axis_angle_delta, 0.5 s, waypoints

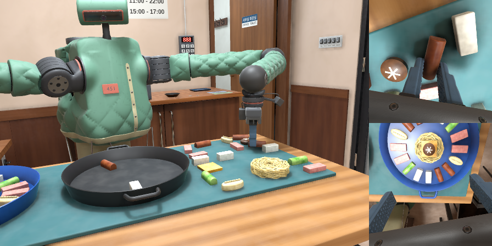R 535 -569 291, 0 0 -100, 0 -100 0, 110. L 697 221 33, -1 0 -100, 69 -72 0, 21. Base. Camera 1332 -498 313, -80 56 -22, 58 81 -5

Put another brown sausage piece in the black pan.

right position: -0.1 0.0 0.0
left position: -1.0 -3.6 5.8; rotation: -0.03 -0.10 -0.99 1.0; gripper: 1.9
base: 0.0 0.0 0.0
